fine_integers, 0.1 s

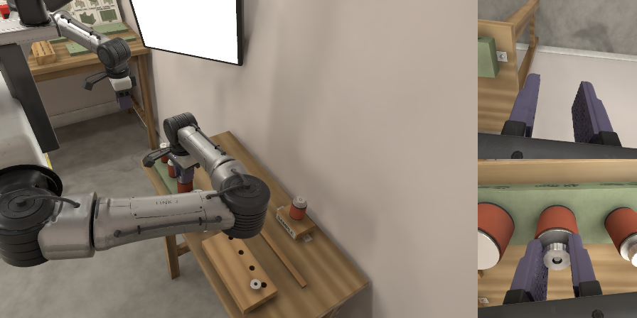R 411 -16 103, 0 0 -100, -16 99 0, 24. L 349 310 189, 0 0 -100, 7 100 0, 35. Base. Camera 131 -699 842, 42 61 -67, 85 -53 6
41107,-1582,10346,2503,-31304,28,2417,34922,30985,18852,1169,31385,54,3531,0,0,0

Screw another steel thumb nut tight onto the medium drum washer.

41103,-1570,10355,-5279,-30953,22,1615,34897,31015,18840,1167,31387,51,3531,-12,0,0
